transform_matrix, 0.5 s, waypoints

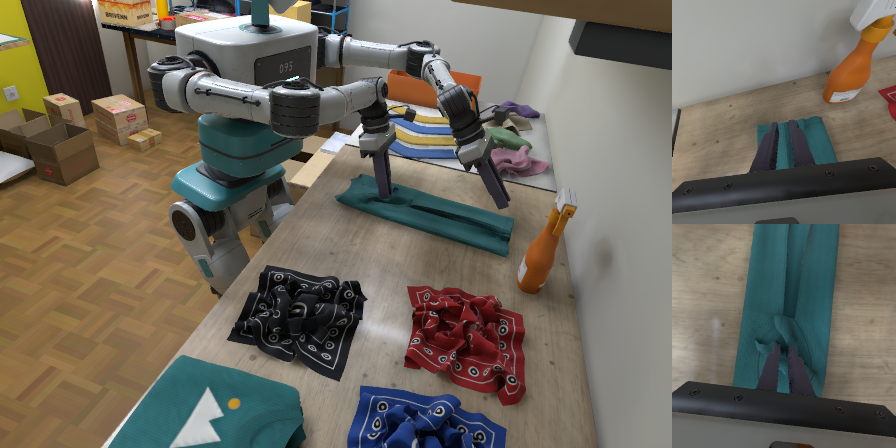R 419 85 891, 29 4 -96, 16 -99 0, 14. L 691 149 952, 63 11 -77, 16 -99 0, 20. Base. Camera 820 -808 1466, -42 70 -58, 82 57 9
right matrix: 0.945 0.157 0.288 0.419 0.150 -0.988 0.045 0.085 0.292 0.001 -0.957 0.891; gripper: 0.014
left matrix: 0.758 0.162 0.632 0.691 0.122 -0.987 0.106 0.149 0.641 -0.003 -0.767 0.952; gripper: 0.020
base: 0.000 0.000 0.000

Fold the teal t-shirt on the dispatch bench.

right matrix: 0.945 0.157 0.288 0.419 0.150 -0.988 0.045 0.085 0.291 0.001 -0.957 0.891; gripper: 0.000
